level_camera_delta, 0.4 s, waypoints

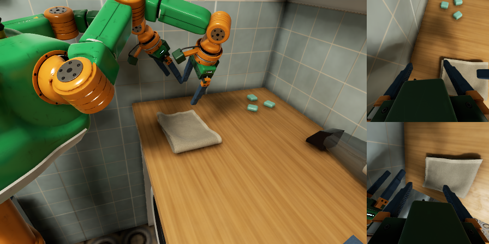R 30 298 616, -23 88 41, 32 47 -82, 80. L -25 312 753, 46 83 30, 59 -4 -81, 80. Camera 457, 2 56 83, 100 -4 0

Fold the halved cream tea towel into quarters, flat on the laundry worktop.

done
